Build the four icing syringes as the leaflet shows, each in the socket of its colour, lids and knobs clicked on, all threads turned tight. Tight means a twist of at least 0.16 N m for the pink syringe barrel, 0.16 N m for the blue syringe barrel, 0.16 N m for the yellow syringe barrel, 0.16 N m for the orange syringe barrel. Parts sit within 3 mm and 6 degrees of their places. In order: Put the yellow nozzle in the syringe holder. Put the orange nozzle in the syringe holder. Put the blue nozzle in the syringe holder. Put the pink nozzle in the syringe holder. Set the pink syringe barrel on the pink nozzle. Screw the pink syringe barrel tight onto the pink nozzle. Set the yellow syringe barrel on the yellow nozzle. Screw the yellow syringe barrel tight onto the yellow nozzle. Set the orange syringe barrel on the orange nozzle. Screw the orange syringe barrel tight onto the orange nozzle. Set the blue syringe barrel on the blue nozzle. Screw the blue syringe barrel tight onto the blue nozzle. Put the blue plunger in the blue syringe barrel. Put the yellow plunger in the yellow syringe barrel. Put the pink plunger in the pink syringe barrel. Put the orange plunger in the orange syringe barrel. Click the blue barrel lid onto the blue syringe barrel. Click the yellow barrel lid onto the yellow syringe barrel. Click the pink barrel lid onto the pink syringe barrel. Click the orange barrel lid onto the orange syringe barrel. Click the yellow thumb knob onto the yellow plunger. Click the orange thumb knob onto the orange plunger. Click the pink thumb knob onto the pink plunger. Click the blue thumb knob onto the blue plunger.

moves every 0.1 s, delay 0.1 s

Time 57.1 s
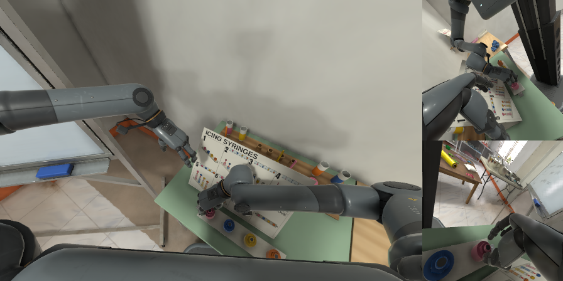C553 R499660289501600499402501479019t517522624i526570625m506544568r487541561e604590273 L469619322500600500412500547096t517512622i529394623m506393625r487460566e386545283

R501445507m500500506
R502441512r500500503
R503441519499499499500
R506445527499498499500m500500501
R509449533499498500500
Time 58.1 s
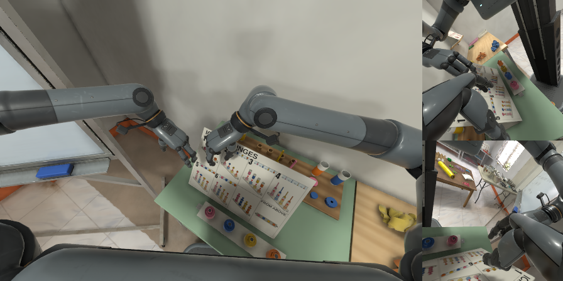C553 R513610322501600499404501472019t517522624i526571625m506544575r487540567e608563283 L469619322500600500412500547096t517512622i529394623m506393625r487460566e386545283

R549493539500496499500
R554498530500496499500
R557501522500496499500e511493488
R559507514500496499500e512492486
R557512509500497499500
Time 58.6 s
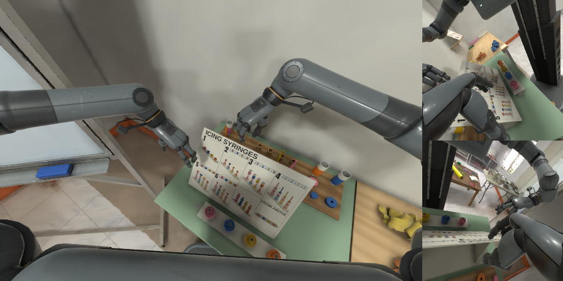C553 R539609336501600499406500465019t517522624i526571625m506544575r487540567e613559277 L469619322500600500412500547096t517512622i529394623m506393625r487460566e386545283

R546520504500498500500
R532525501499498500500
R518523500
R507517500
R501510499
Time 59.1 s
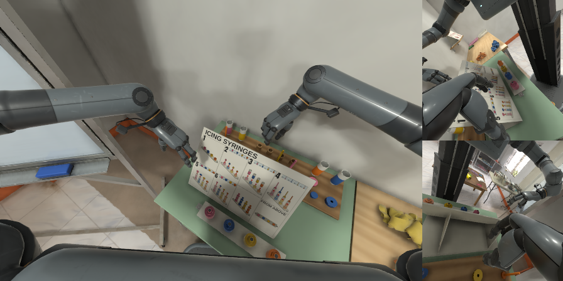C553 R558619337500600498407499462019t517522624i526571625m506544575r487540567e616562273 L469619322500600500412500547096t517512622i529394623m506393625r487460566e385544283

R500503499
hold
hold
R500500500
Rt500499500i500502500m500500501
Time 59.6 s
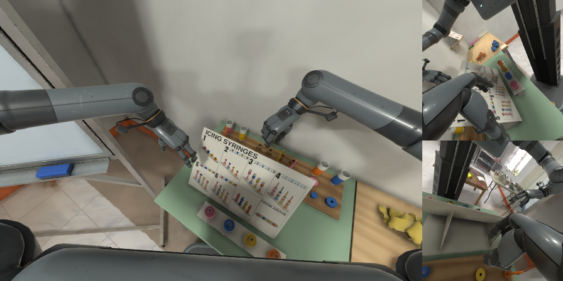C553 R558621337501600498407500462019t517522624i526571625m506544575r487540567e616562273 L469619322500600500412500547096t517512622i529394623m506393625r487460566e385544283

Rt499491502i501511502m500501514
Rt499479501i502524501m500514534
Rt500472499i503527499m500544545
Rt501475496i502522496m500554532
Rt501485497i501512497m500546513
Rm500524501
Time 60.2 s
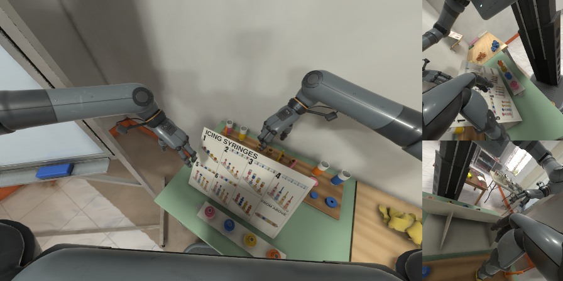C553 R558621337501600498407500462090t517490623i529602625m506591625r487540567e616562273 L469619322500600500412500547096t517512622i529394623m506393625r487460566e386544283

Rm500510500
hold
Rm500501500
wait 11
R498496503500502500500t500502501i500498501m500498500 L495500500500498500500
R496493507500505500500t500507502i499493501m500493500 L489500500500495500500
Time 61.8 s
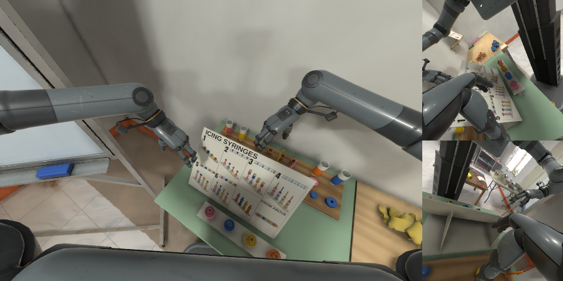C553 R558620338501600498407500463096t517487622i529605624m506606625r487540567e616562273 L468619322500600500411500546096t517512622i529394623m506393625r487460566e385544282

R492495514500510500500t500512502i499489501m500488500 L480500501500492500500
R488500521501514500500t500513501i499488500m500488500 L471500501500488500500
R484506529501520499500i499489500m500488500 L461500502500484500500e486485469
R482511535500524499500i499489500m500488500 L454500502500481500500e486482463
R480515538500526500500i499488500m500488500 L450500502499479500500e488482461
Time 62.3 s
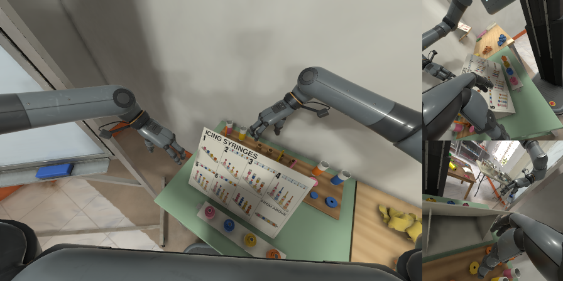C553 R552621349502600498401501489070t517503626i527589625m506590625r487540567e612565278 L454619323500600500403500526096t517512622i529394623m506393625r487460566e378538268

R479517539501527500500t499503498i500495500m500494500 L449501502499478500500
R479518540501527500500t499509499i500495500m500495500 L450500503500478500500
R479519540502527500500t500511500m500496500e482508516 L451500502500479501500
R480520539502527500500t500501500m500498500e481507516 L458500502500482501500
R480520538502527500500t500505500i500495499m500495499r500500499 L466500502500485500500
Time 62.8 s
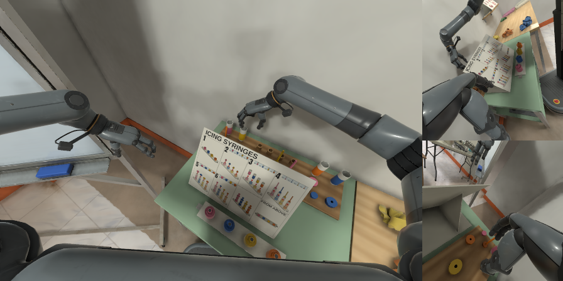C553 R541632370502600497408503538050t517512624i526578625m506578625r487540567e601570288 L427619324501600500401500485096t517512622i529394623m506393625r487460566e376531250

R480521539501527500500i500499500m500499500r500500501 L475500502500489500500
R480521539501526500500i500498500m500498500r500501500 L484500501500494500500
R480522538502525500500i500502500m500502500r500500501 L492500500500497500500
R481523536502524500500m500501500
R485522529502521500500
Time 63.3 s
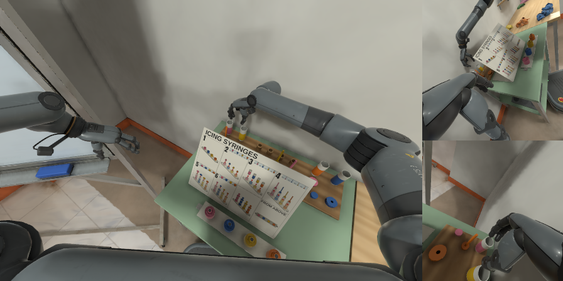C553 R530644393501600497440503580045t517516624i526577624m506577624r487540567e583576298 L418619325501600500404501470096t517512622i529394623m506393625r487460566e376529246

R489520522502516499500
R493515515501510499500 L501500500
R496512508501506500500
R499509503
R500506500
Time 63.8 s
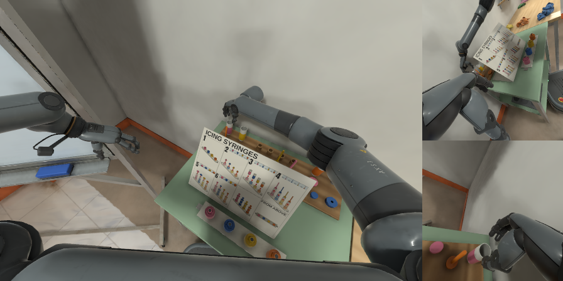C553 R526652400501600498455502589046t517516624i526578624m506577625r487540567e571580300 L418619325501600500404501471096t517512622i529394623m506393625r487460566e376529246

hold
R500501500
hold
R500500500
hold
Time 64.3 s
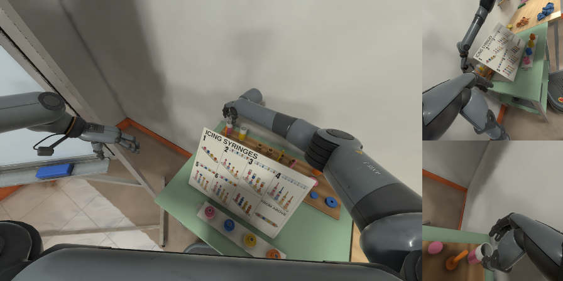C553 R526653400502600499455502589046t517516624i526578624m506577625r487540567e570580300 L418619325501600500404501471096t517512622i529394623m506393625r487460566e376529246

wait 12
R500504500
R501509500
R501514500
R501515500
R500513500
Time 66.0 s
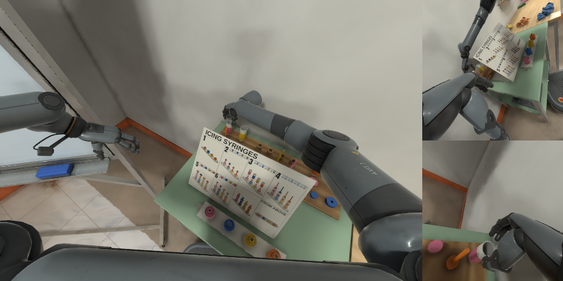C553 R527657400502600499455502589046t517516624i526578624m506577625r487540567e567582300 L418619325501600500404501471096t517512622i529394623m506393625r487460566e376529246

R500510500t500503500i500498500m500497500
R500506499t500505500i500496500m500495500
R500503500t500505500i500496500m500495500
Rt500504500i500496500m500495500
R500500500t500504500i500496500m500495500
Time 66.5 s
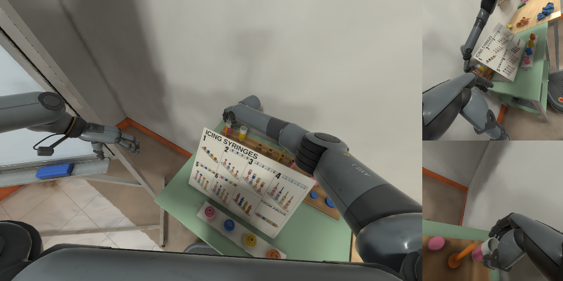C553 R526661401502600499455502589035t517521624i526573624m506572625r487540567e565583300 L418619325501600500404501471096t517512622i529394623m506393625r487460566e376529246

Rt500504500i500496500m500495500
Rt500501500i500496500m500495500
Rt500499500i500496500m500501500
Ri500496500m500501500
Rt500506499i500499500m500497499r500500499
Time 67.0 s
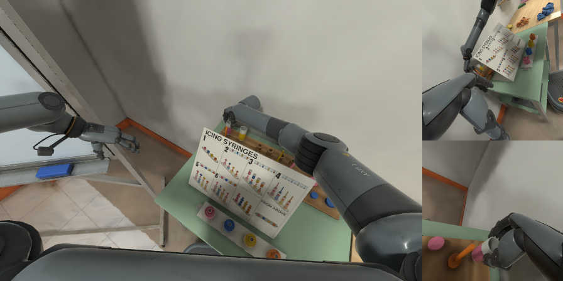C553 R526661400502600499455502589032t517520624i525568625m506569625r487540567e565583300 L418619325501600500404501471096t517512622i529394623m506393625r487460566e376529246

R500499500t501514497i500497499m500493498r500500497
R500494500
R500487500t501514498i500495499m500493498r500500497
R500476500t501514497i500494498m500492497r500500497e516488502
R499466499r500500497
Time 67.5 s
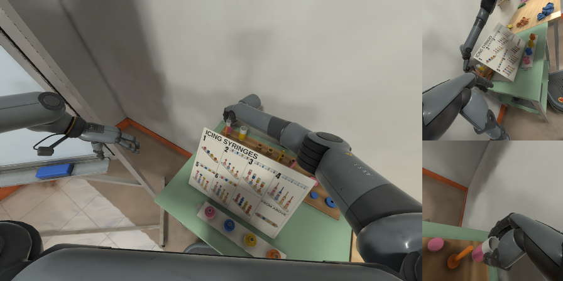C553 R526656400502600499455502589029t517523624i526569624m506568625r487540563e569581300 L418619325501600500404501471096t517512622i529394623m506393625r487460566e376529246

R495455497500498500500t501515496i499493498m500491497r500500497
R489449494499495500500t502517496i499492499r500500497
R480449490499492500500t502519495i499492498m500490496
R470454485500488500500i499491498r500501497
R462464480500484500500
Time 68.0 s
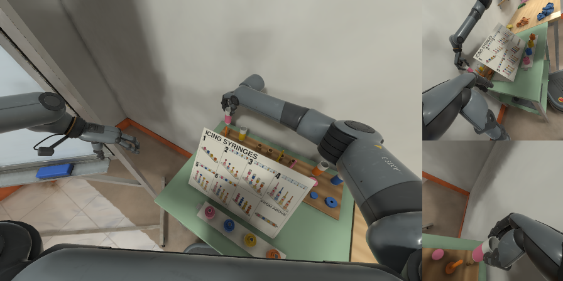C553 R518631396502600499445502583028t517524623i525568624m506568624r487541559e578572301 L418619325501600500404501471096t517512622i529394623m506393625r487460566e376529246

R459474477499482500500m500490497e496487505
R457483473499480500500r500501499e493490505
R458489471499478500500
R459494468499477500500
R462498466500477500500
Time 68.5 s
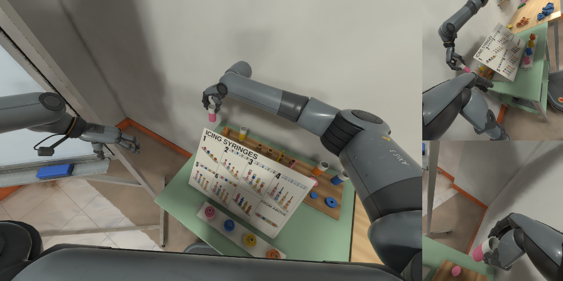C553 R497622384502600499420503560028t517524623i525568624m506568625r487542557e574568304 L418620325501600500404501471096t517512622i529394623m506393625r487460566e376529247

R466501464500476500500
R469502462499475501500
R473502461499475501500
R477503459499474500500
R482502457499474500500e496501501
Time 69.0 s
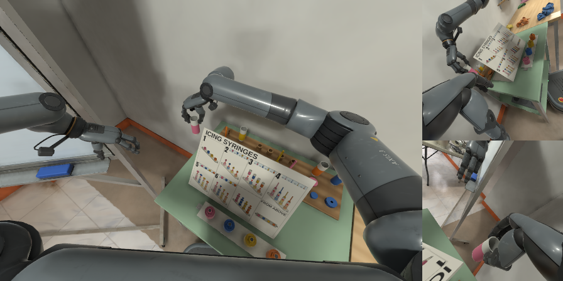C553 R480623363502600499401502517028t517524623i525568624m506568625r487542557e570571304 L418620325501600500404501471096t517512622i529394623m506393625r487460566e376529247

R487502455500474500500
R493502454500474500500
R498502452499474500500
R504502452499474500500
R508502453499475500500
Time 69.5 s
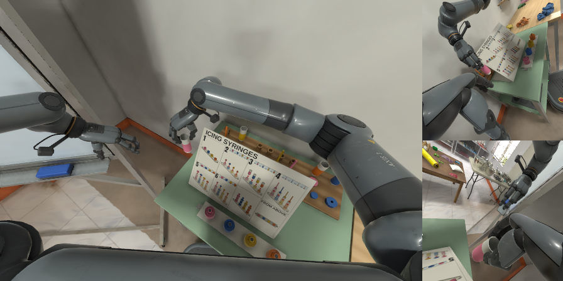C553 R475624338502600500405502467028t517524623i525568624m506568625r487542557e572573303 L418619325501600500404501471096t517512622i529394623m506393625r487460566e376529246

R512503453499476499500e512501496
R516504453499476499500
R520505453499477499500
R523507454499478499500
R526511455499479499500
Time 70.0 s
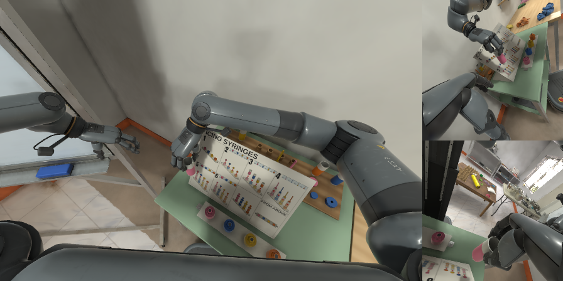C553 R483626312502600500430501429028t517524623i525568624m506568625r487542557e580575300 L418619325501600500404501471096t517512622i529394623m506393625r487460566e376529246

R528515457499480499500
R528521460499482500500e517505490
R526526465499484500500
R519529476499489499500
R511530486500494499500
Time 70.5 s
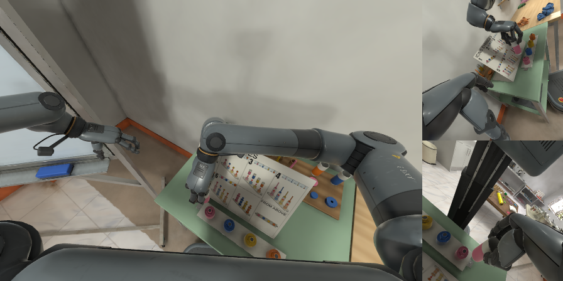C553 R498637290502600499459500409028t517524623i525568624m506568625r487542557e588579294 L418619325501600500404501471096t517512622i529394623m506393625r487460566e376529247

R505524493500497499500
R502517497
R501510500500500500500
R500505500
hold
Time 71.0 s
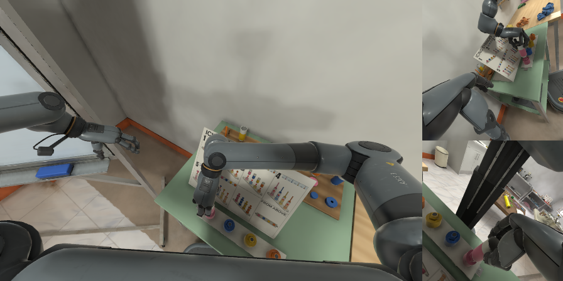C553 R499646288502600499461500408028t517524623i525568624m506568625r487542557e588582292 L418619325501600500404501471096t517512622i529394623m506393625r487460566e376529246

hold
hold
hold
hold
R501500500
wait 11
R500502500
R501504500
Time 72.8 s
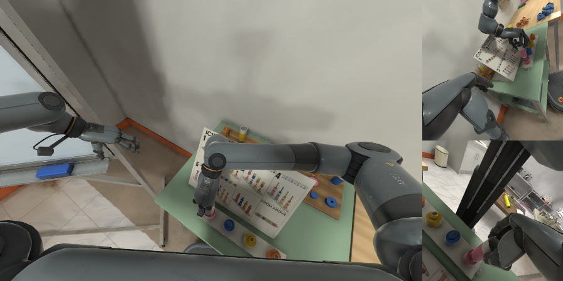C553 R499646288502600499461500408028t517524623i525568624m506568625r487542557e588582292 L418619325501600500404501471096t517512622i529394623m506393625r487460566e376529246

R501504500
R501504500
R500504500
R500504500500502500500
R500504500500512500500
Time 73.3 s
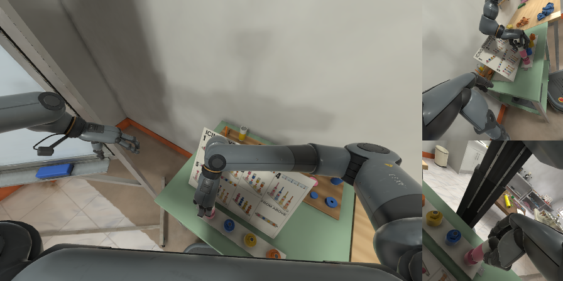C553 R499648288502600499460500408028t517524623i525568624m506568625r487542557e588583292 L418619325501600500404501471096t517512622i529394623m506393625r487460566e376529247

R501504500500524500500
R501503500500538500500
R501503500501549500500
R501503500501554500500
R501503500500555500500
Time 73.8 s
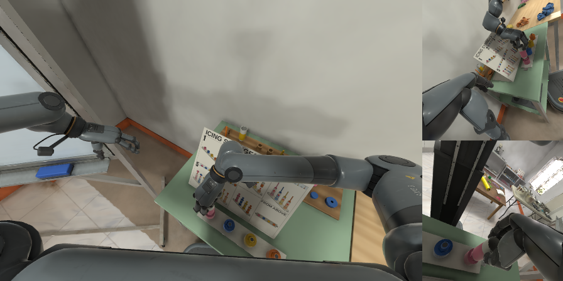C553 R499649288503600499414502449028t516524623i525568624m506567624r487542557e603586278 L418619325501600500404501471096t517512622i529394623m506393625r487460566e376529246

R500503500500555501500
R500503500501556501500e505542438
R500502500501556500500
R500502500501556499500
R500503500501556499500
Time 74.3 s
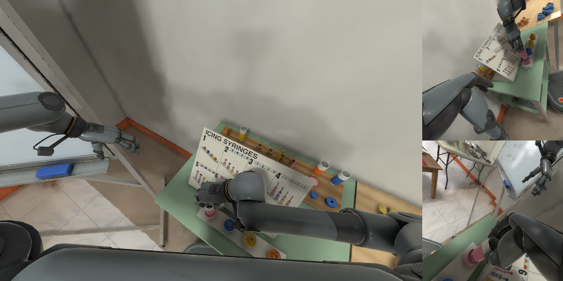C553 R498649288502600498412503548028t516524623i525568624m506567624r487542557e602607248 L418619325501600500404501471096t517512622i529394623m506393625r487460566e376529247

R500503501501556499500
R500502500501556499500
R501502500501556499500e441527465
R500503500501556499500
R500502500501553499500
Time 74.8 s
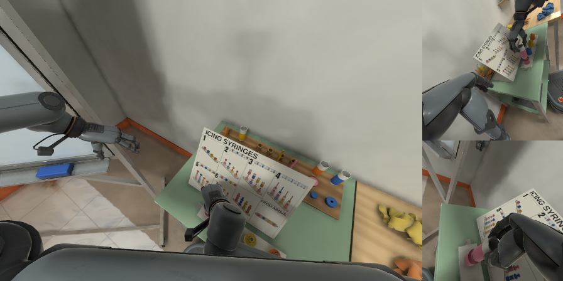C553 R498649288501600499497501600028t516524623i525568624m506567624r487542557e574624225 L418619325501600500404501471096t517512622i529394623m506393625r487460566e376529247

R500502499500544499500e446508486
R500502500500532499500t502514497i500494499m500492498r500501500
R500502500500517499500t501505499i500498499m500497499r500501500
Rt500499500i500501500m500501500r500499500
Rt500499500m500501500r500499500
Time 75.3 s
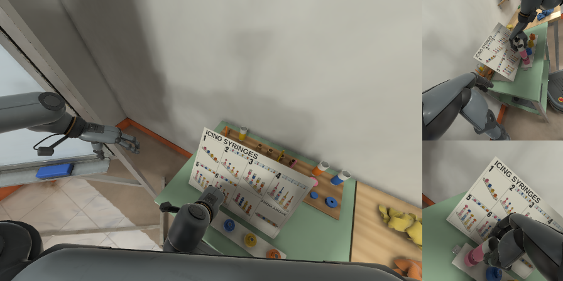C553 R498648288502600500553499585030t516522623i525568624m506568625r486543557e557626221 L418619325501600500404501471096t517512622i529394623m506393625r487460566e376529246

R501501500500499500500t500499500i500502500m500502500
R500500500500490500500t500498500i500502500m500502500
R500499500499477500500t500495500i501506500m500507500r500500502
R501499500499462500500t501495500i501506500m500507500r500499505e546495513
R501499500500452500500t501497500r500499505
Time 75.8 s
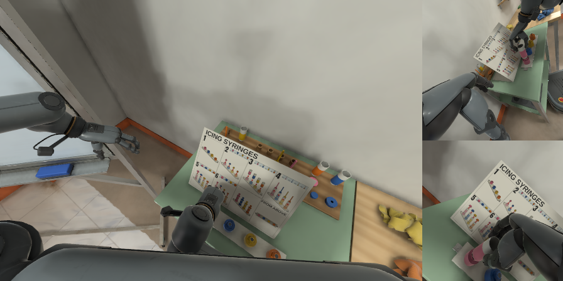C553 R498649288503600499522501598041t516517623i526575624m506575625r487541559e568625224 L418619325501600500404501471096t517512622i529394623m506393625r487460566e376529246

R501499500500449501500r500499506
R500499500499448501500r500499505e560477529
R500500500499447500500
R500500500499447500500r500500502
R500499500499447501500
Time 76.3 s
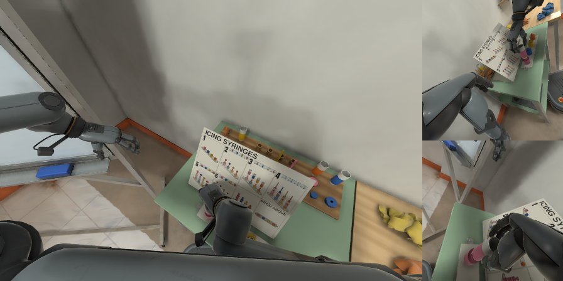C553 R498649287504600499439503579044t517516623i526577624m506577625r487540566e597612241 L418619325501600500404501471096t517512622i529394623m506393625r487460566e376529246

R500499500499448501500
R501499501499448501500
R501499501499447501500
R500499501498448501500
R500499501498448500500e483466554
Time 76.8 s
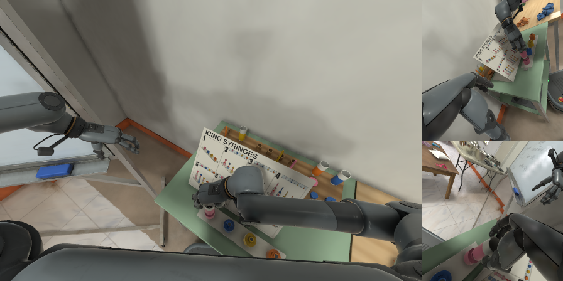C553 R499649288503600500400503491044t517516623i526577624m506577625r487540566e606588272 L418619325501600500404501471096t517512622i529394623m506393625r487460566e376529246

R500499501499447500500
R499498500499447500500
R499499499498447499500
R500499499498447499500
R500499500499447500500
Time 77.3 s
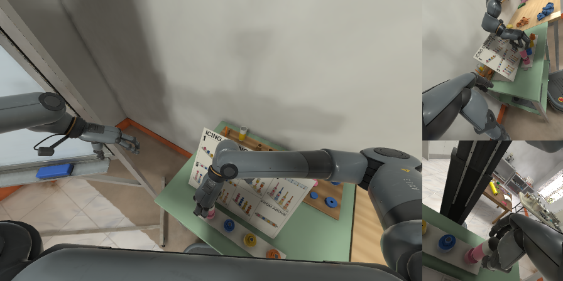C553 R499649288502600500453501412044t517516623i526577624m506577625r487540566e588581293 L418619325501600500404501471096t517512622i529394623m506393625r487460566e376529246

R499499500499449500500t500503500i500498500m500497500
R499499500499457499500t500505500i500496500m500495500
R500500500500468499500m500495500
R500500500500483499500t500504500i500496500m500495500
Rt500504500i500497500m500495500
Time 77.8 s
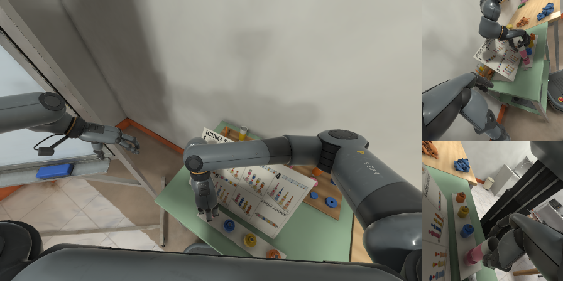C553 R500648288502600499527499404036t517521623i526573624m506572625r487540566e572579300 L418620325501600500404501471096t517512622i529394623m506393625r487460566e376529246

Ri500497500m500495500
Rt500499500i500497501m500498500
Ri500497501m500500499
Ri500495500m500501500
Rt500504499i500498499m500498499
